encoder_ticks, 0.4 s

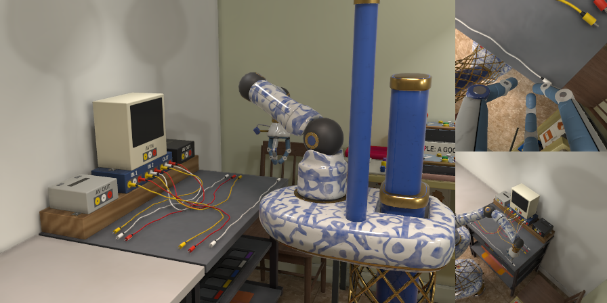R joints 26 67 -67 79 60 84 -9, 329 -439 99, -1 18 -98, 6 -98 -18, 22, tips 0 -34 147, 10 6 147, -10 6 146. Torso joints 544. Base. Camera -211 1329 608, 38 -89 -25, -92 -39 -2
2339,2813,1288,2945,2734,3002,1946,22,0,-34,147,10,6,147,-10,6,146,544,0,0,2048

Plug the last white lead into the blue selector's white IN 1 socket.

2415,2868,1322,2843,2753,2992,1976,22,0,-34,146,10,6,147,-10,6,146,544,0,0,2048
